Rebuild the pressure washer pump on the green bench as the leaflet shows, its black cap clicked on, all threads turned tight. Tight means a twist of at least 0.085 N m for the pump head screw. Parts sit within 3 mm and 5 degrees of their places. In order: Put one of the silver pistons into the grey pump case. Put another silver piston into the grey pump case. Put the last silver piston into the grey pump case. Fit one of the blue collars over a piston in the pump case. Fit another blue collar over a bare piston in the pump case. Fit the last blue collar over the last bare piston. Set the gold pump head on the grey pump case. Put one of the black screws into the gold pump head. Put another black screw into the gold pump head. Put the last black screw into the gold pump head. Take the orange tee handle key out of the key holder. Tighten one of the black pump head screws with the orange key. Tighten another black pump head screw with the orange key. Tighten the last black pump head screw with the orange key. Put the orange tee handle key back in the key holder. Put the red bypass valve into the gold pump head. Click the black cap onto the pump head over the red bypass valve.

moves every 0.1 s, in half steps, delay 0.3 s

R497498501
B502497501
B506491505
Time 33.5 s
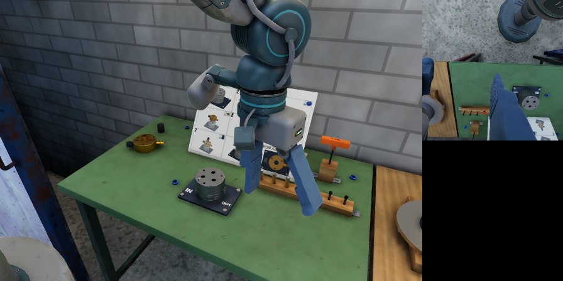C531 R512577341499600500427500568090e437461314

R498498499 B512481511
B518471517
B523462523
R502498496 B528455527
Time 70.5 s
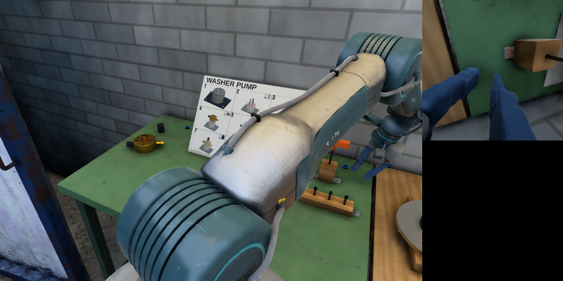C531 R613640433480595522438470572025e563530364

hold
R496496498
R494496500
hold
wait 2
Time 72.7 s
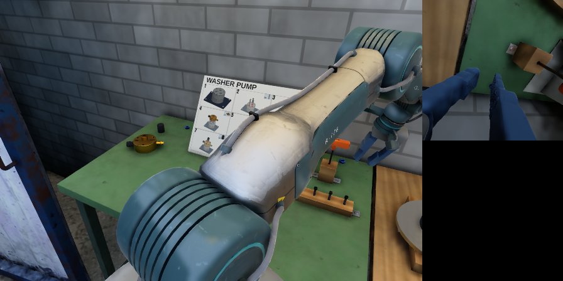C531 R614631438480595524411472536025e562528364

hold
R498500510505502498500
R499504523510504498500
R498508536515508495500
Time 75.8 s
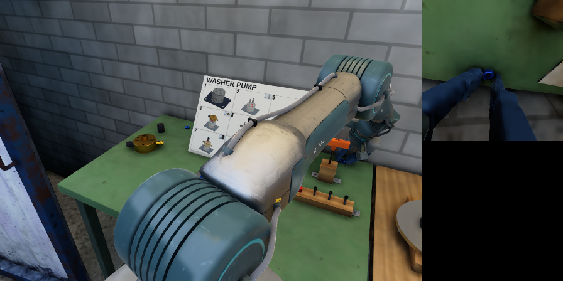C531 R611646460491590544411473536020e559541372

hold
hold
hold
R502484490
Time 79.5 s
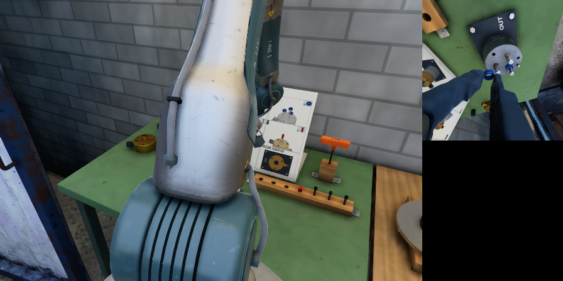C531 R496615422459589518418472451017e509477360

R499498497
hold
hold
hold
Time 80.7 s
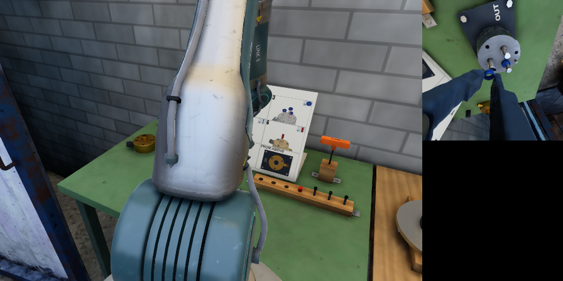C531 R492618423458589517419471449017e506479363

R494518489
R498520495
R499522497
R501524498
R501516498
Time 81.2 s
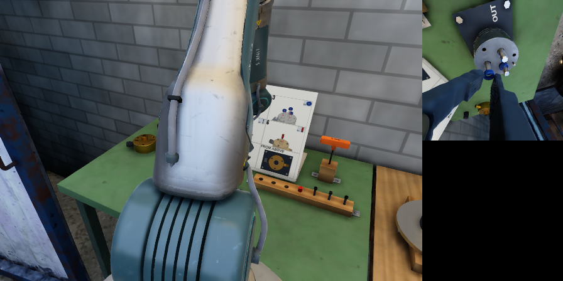C531 R491620421457589516419470449017e507480364

R501506498
hold
hold
R501498498500500500510
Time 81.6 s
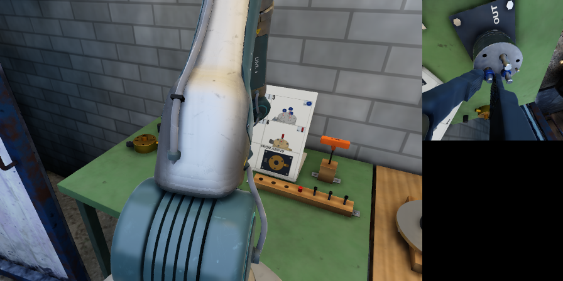C531 R491625421456589516420470449017e507483367

R501498498500500500505
hold
hold
hold
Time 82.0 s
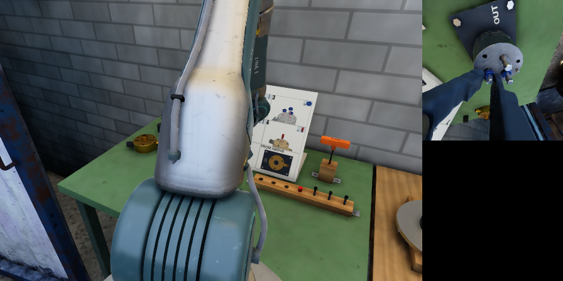C531 R491625421457589516419470449022e507483367

hold
R501486498
R499466497
R501438498501508498500
R503416503497524497500
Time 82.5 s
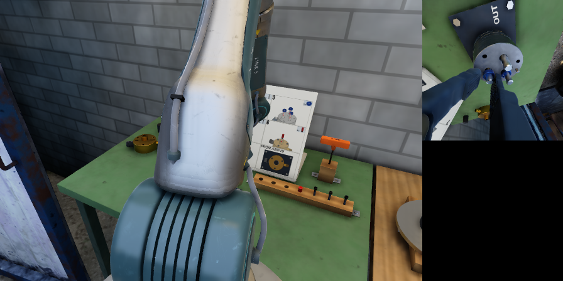C531 R491625421457589516419470449022e507483367

R513418516494542493500
R522442531492556492500
R529476540490564492500
R533500546490568494500
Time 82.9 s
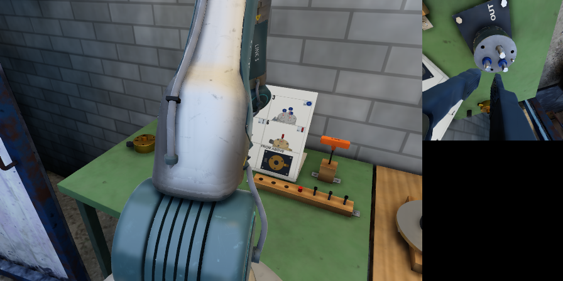C531 R491615422459589518416470455022e505476360

R535512547489568495500
R536516550488566497500
R535510547490556498500
R529500540494538498500
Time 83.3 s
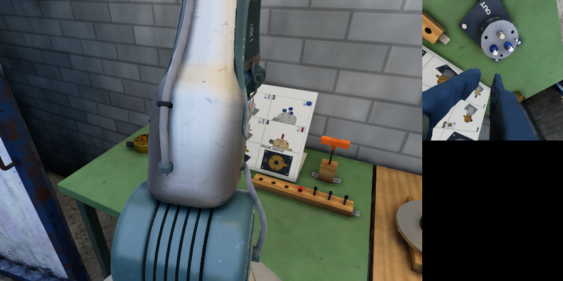C531 R497608429474593526404474496022e501472355

R519492527496522498500
R510492513
R503494503
hold
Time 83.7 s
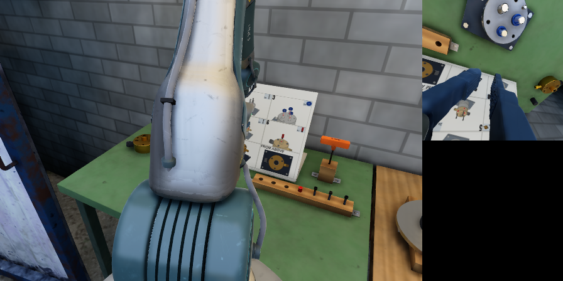C531 R503611439486595527409477533022e501476360

hold
B500503500
B501512500
B502526500
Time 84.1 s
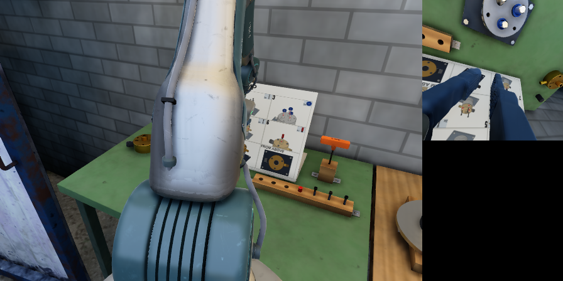C531 R504610441487595527410477537022e501476361

B503540500
B503552500
B504560500
B504565500
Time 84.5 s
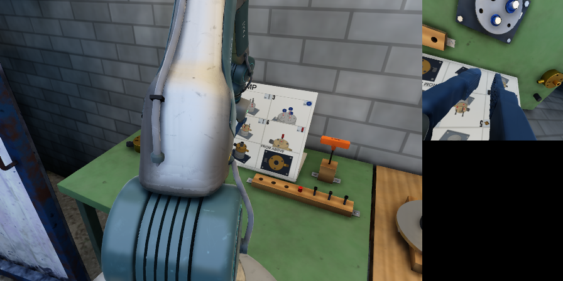C531 R499610444487595527410477537022e497476363

B505567500
B504566500
B504561500
B503553500
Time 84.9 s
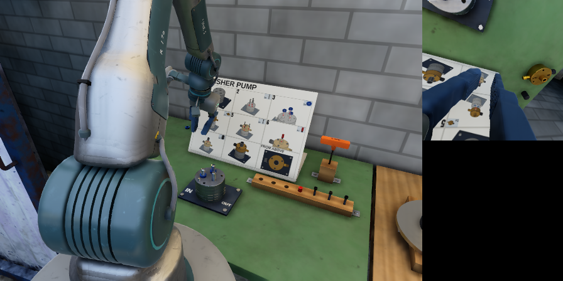C531 R478610456487595527410477537022e477476374

B503542500
B502528500
B501514500
hold
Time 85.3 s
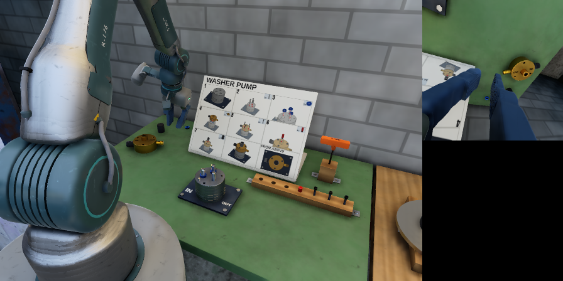C531 R457610468487596527410478537022e455476386

hold
hold
hold
hold
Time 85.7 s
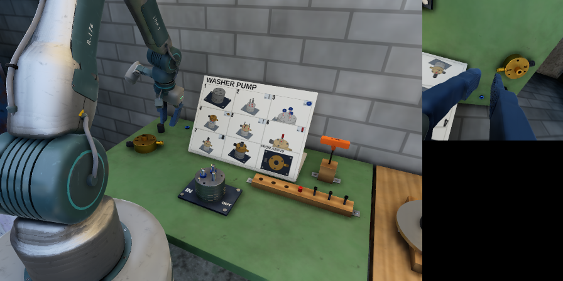C531 R453610470487595527410477537022e449476390

hold
hold
R499504517502502501500
R497512538503506499503
R496526568504512500500
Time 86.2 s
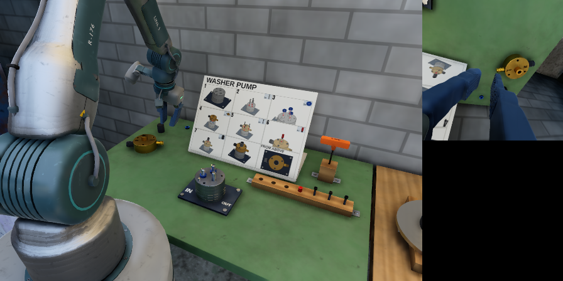C531 R452610470487595527410477537022e449476390

R496532587507518499500
R499536601510524498500
R502536605512530496500
R510538606513534495500
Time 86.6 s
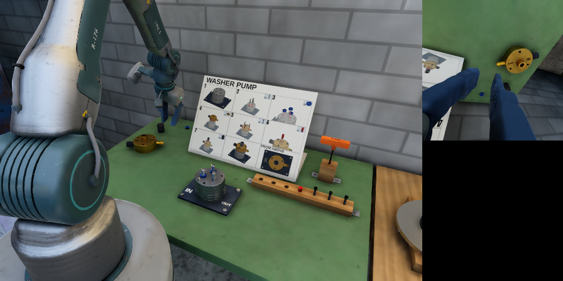C531 R452614480489595529412477542025e448480395

R519538604515536495500
R536538600516534494500
R550540593514532493500
R553546581511528494500
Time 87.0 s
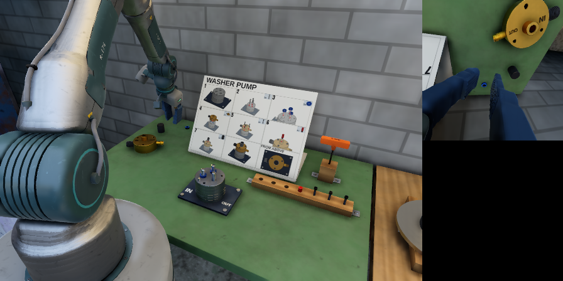C531 R453622501499593537422476557025e446493407

R547554569510524496500
R534548549508516497500
R520536530505508498500
R510516513
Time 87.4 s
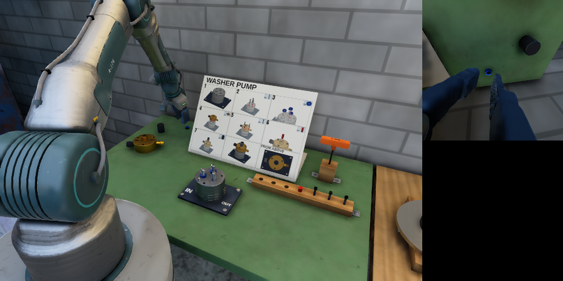C531 R462631519510590542434474571025e447509418

R504506502503502499500
R503498499
hold
hold
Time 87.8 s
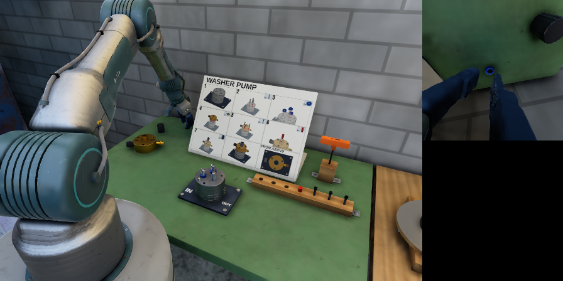C531 R465639525513589544438473574025e448520422

R503512508
R505526519
R506536522500498500500
R508528518500498500496
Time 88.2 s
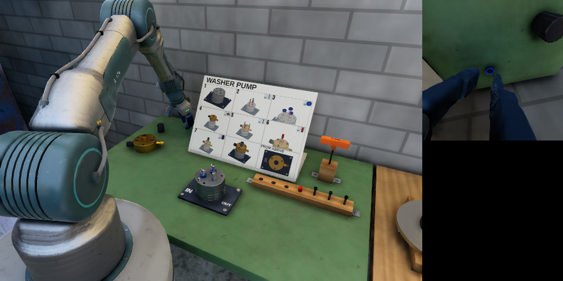C531 R465639525514589544438473574025e448520423

R506516507
R502508501
hold
R501504498503500499494
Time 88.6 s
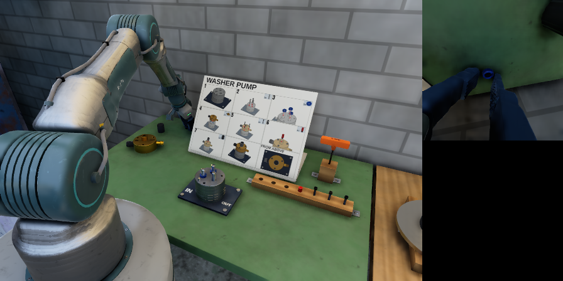C531 R466645529514589543438474574025e448528425

hold
R500502496500500500496
hold
hold
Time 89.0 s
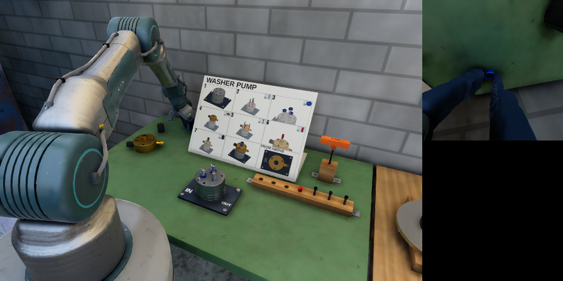C531 R467646530514589544438473573018e448530426

R496484490499500502500
R491466479498498504500
R481444462495496507500
R474434443492490510500
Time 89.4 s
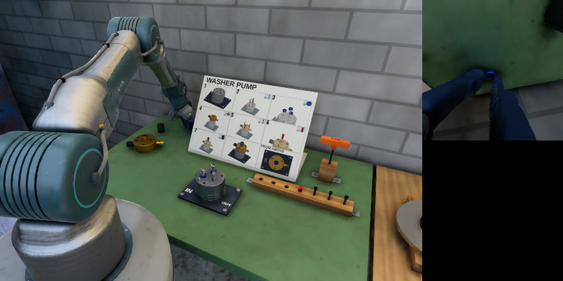C531 R466646530514589544438473573017e448530426

R462434425489482511500
R456438412488474512500
R455442405486470514500
R460444403486468514500
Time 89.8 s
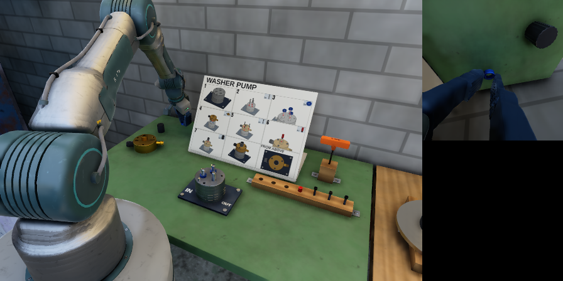C531 R462636522508591542435473571017e448518422

R473450398489466511500
R489456391492464508500
R510464389494466504500
R527472390497466501500
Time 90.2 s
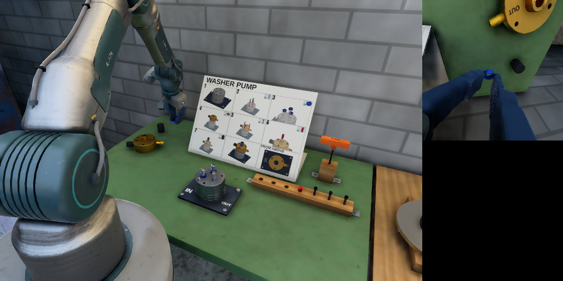C531 R454625504493594534424473559017e448501413

R542480394503468499500
R552486396505470498500
R556488398505470498500
R556490398505470498500
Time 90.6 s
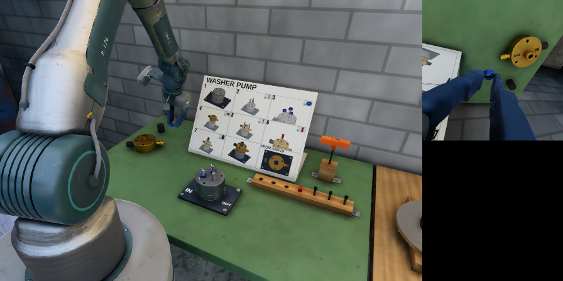C531 R456618482484594530413472540017e452488401

R554488397505470498500
R554490397505472498500
R554490397505472498500
R556490398506470500500
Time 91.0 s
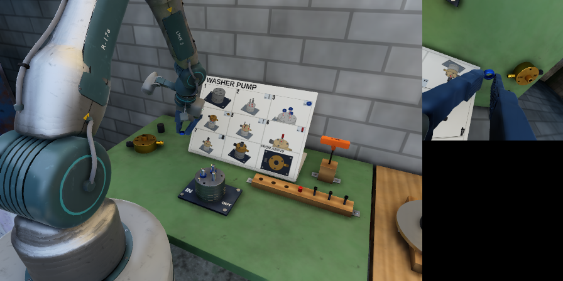C531 R467616463479593531406472520017e460480391

R556488398506470500500
R554490397506470500500
R551492400504472500500
R549496403504474500500
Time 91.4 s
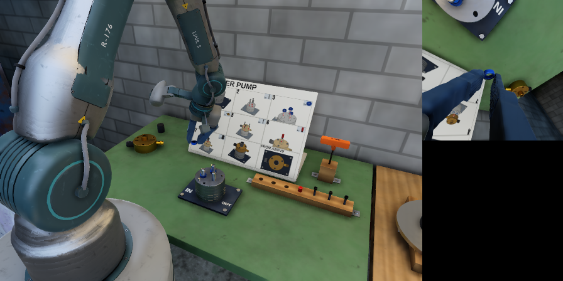C531 R478614443473591531404471499017e468475380

R543506418504478500500
R534516434504482500500
R525522452502488501500
R517520466502492501500
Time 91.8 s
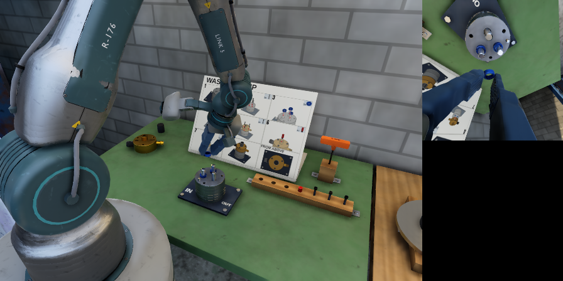C531 R489613424467589530406472480017e476472370

R509512480
R502504490
R497500497500498500500
hold
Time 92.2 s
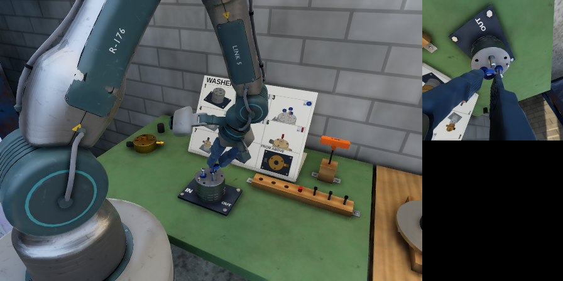C531 R494617415463588530408471472017e483475367

R498498499
hold
hold
hold
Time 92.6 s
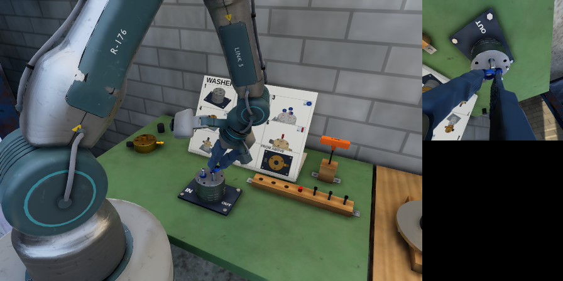C531 R494617414463588530409471471017e484475367

hold
R496498500
R494498500
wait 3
R489504495
